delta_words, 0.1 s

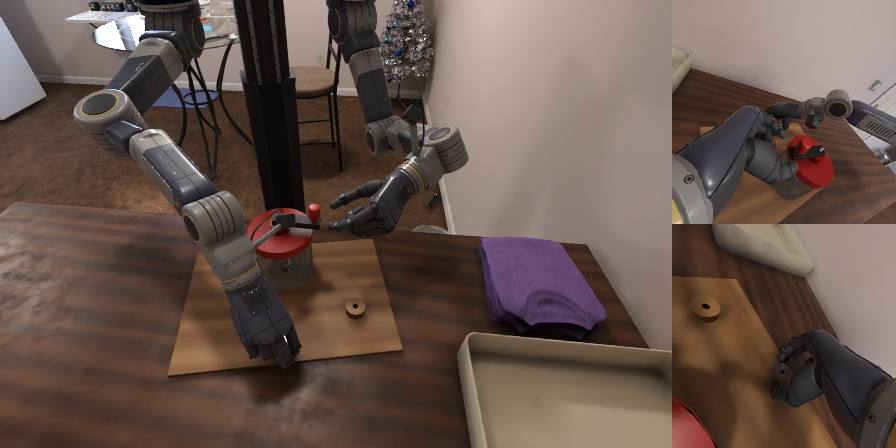R -96 533 281, 0 100 0, 60 0 -80, 37, tips 15 20 124, 24 73 125, 6 73 125, -10 40 66, -21 39 60. L -1 389 444, -91 41 6, 7 0 100, 25, tips 14 -19 124, 15 -74 125, 6 -44 74, -10 -40 66, -21 -39 60. Base. Camera 556, 0 68 73, 100 0 0

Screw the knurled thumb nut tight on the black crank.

R right 0 close 8t500504500i500495500m500495500r500500499l500500500 L left 19 down 9 away 1 ccw 1 close 1t500500500i500500500m500500500r500500500l500500500 B500500500
